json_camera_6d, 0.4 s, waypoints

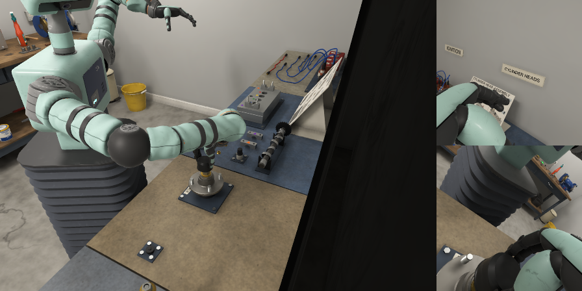R -44 54 923, 0 82 57, -70 -41 59, 43, tips 13 11 105, 19 67 105, 4 67 105. L -132 -433 1006, 48 83 -28, -86 38 -34, 81, tips 13 10 103, 18 -89 104, 3 -89 105. Base. Camera 727, 0 -82 -58
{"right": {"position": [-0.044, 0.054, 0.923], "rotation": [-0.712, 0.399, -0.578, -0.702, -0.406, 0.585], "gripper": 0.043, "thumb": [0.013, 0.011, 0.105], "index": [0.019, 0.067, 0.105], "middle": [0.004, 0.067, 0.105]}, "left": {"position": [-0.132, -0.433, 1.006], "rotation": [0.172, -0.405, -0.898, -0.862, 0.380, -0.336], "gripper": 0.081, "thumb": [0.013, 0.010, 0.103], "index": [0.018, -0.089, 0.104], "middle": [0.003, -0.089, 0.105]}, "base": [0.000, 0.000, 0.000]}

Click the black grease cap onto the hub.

{"right": {"position": [-0.045, 0.050, 0.928], "rotation": [-0.707, 0.409, -0.578, -0.708, -0.403, 0.580], "gripper": 0.028, "thumb": [0.020, 0.066, 0.074], "index": [0.016, 0.028, 0.089], "middle": [0.004, 0.042, 0.097]}, "left": {"position": [-0.133, -0.432, 1.005], "rotation": [0.171, -0.404, -0.898, -0.862, 0.380, -0.335], "gripper": 0.081, "thumb": [0.013, 0.010, 0.103], "index": [0.018, -0.089, 0.104], "middle": [0.003, -0.089, 0.105]}, "base": [0.000, 0.000, 0.000]}
